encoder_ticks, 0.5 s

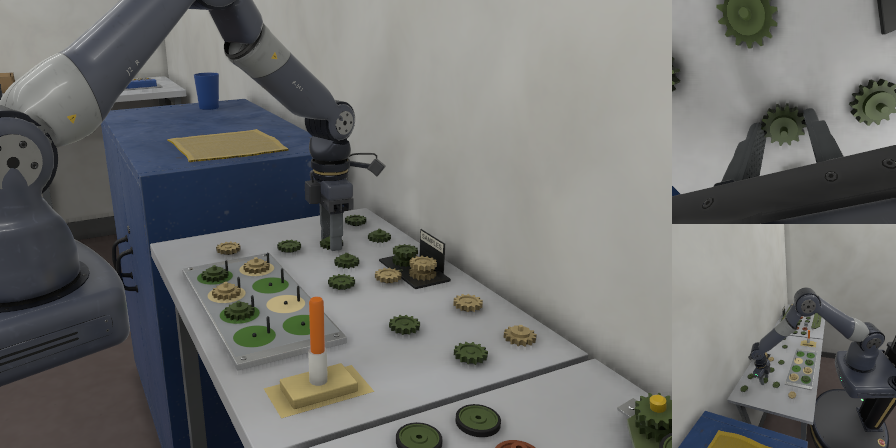R joints -3 61 69 0 50 24, 600 31 814, -1 0 -100, -34 -94 0, 42. Torso joints 524. Base. Camera -113 -849 1275, 59 72 -36, 77 -64 -1
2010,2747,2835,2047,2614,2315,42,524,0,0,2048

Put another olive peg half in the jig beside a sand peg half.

2031,2659,2960,2047,2575,2317,33,524,0,0,2048
